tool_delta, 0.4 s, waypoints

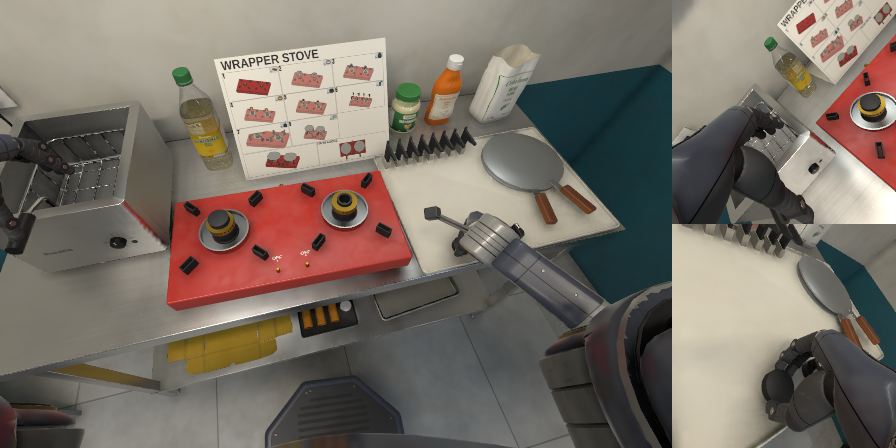R 301 644 358, 1 100 2, 54 -2 84, 37, tips 15 20 124, 24 71 125, 7 72 125, -10 40 62, -21 40 55. L -424 354 271, 0 100 0, -8 0 -100, 96, tips 15 12 123, 21 -106 124, 4 -106 125, -13 -107 122, -28 -104 102. Base. Head -7 57. Camera 666, 0 84 54, 100 0 0

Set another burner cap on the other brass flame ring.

R500501468501500500486t501517497i499493498m500491498r500500497l500501497 L500500500 B500500500
